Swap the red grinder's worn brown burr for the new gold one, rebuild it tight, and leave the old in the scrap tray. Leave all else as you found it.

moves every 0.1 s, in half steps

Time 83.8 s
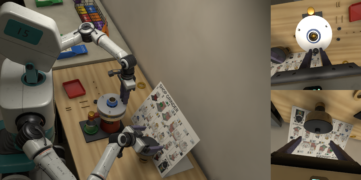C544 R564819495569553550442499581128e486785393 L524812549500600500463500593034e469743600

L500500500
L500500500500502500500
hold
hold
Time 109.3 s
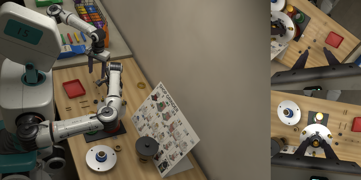C544 R508818541500600500462500592058e504754466 L484807590500600500410500544068e423742633

R500500500500500500460
R500500500500500500490
R500496500500500500490
R500478500500500500490
R500456500
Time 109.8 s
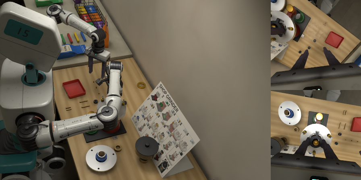C544 R508814541500600500462500592057e504753466 L484807590500600500410500544068e423742633

R499448498
R498450492 L501498497500502500500
R500460469 L508498485500508500500
R498474441 L516498468500514500500
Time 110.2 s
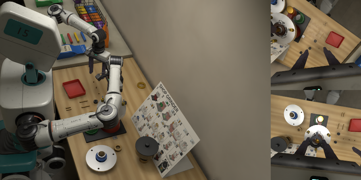C544 R508805537500600500462500592057e504748464 L485807588500600500412500548068e424741633

R498486414 L526496448500522500500
R498496399e513494403 L532494433500528500500e562472468
R498502394 L537494424500532500500e569470460
R495504393 L538494422500532500500e570476457
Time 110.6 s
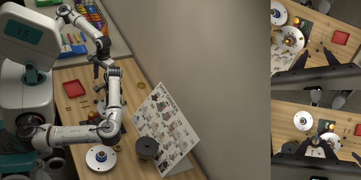C544 R507804515500600501462499592057e507747443 L493805573500600500425500566068e437736626

R495508393 L538496422500532500500e569482453
R497510393 L538498422500534500500e566484448
R497510397 L539498424499534498500
R497508406 L539498424497532499500
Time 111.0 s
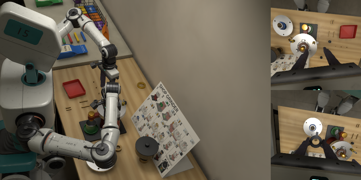C544 R507806492500600501462499592057e504749419 L501805555500600501444499583068e452733615

R497506430 L536500427497530499500
R498504454 L532504433499528498500
R498502479 L524508453500522500500
L513508472500514500500
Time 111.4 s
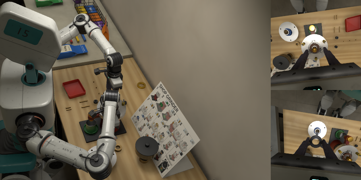C544 R506807483500600500462500592057e500751409 L507806543499600501460499592068e463733604

L506506488499506498500
L503502496
hold
hold
hold
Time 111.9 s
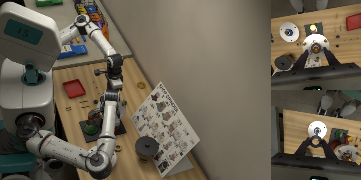C544 R506807483500600500462500592057e500751409 L508806542500600500462500592068e464734602

L501520502
L501538502e504510500
L501546502
L500546500
